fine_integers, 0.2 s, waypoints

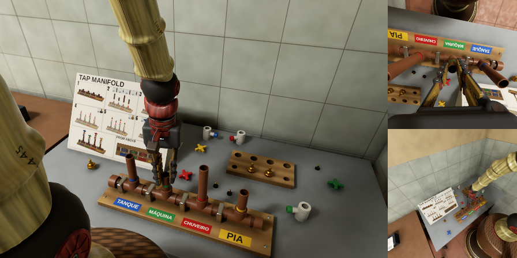R 389 -115 129, 0 0 -100, 16 99 0, 23. Base. Camera -118 -166 638, 82 -4 -57, -4 -100 2
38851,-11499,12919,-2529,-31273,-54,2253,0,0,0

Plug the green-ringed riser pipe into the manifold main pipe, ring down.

38851,-11499,12319,-2330,-31276,-102,0,7,-62,0
